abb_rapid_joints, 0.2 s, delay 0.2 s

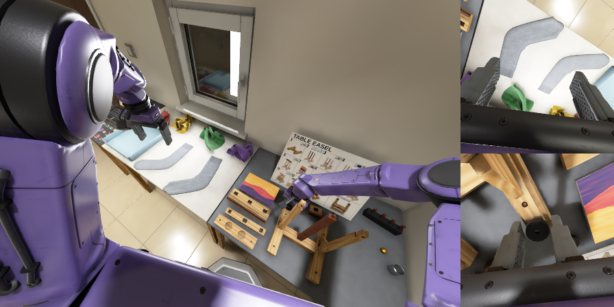R joints 108 23 28 100 94 40 -95, 458 -189 69, 0 1 -100, 58 82 0, 37. L joints 158 -15 -32 109 48 -73 -19, 446 370 405, 0 0 -100, 0 100 0, 94. Torso joints 817. Base. Camera 125 18 789, 63 15 -77, 23 -97 0
T_ROB_R: MoveAbsJ [107.5,22.9,27.9,100.2,94.0,39.8,-95.0], vmax, fine, tool0;
T_ROB_R: g_MoveTo 36.9;
T_ROB_L: MoveAbsJ [158.0,-15.4,-31.5,108.6,47.7,-73.3,-19.0], vmax, fine, tool0;
T_ROB_L: g_MoveTo 94.0;
Set_torso [817.0];
Set_base [0.0,0.0,0.0];

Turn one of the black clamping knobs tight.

T_ROB_R: MoveAbsJ [108.4,21.2,26.3,99.9,97.2,38.1,-37.3], vmax, fine, tool0;
T_ROB_R: g_MoveTo 0.0;
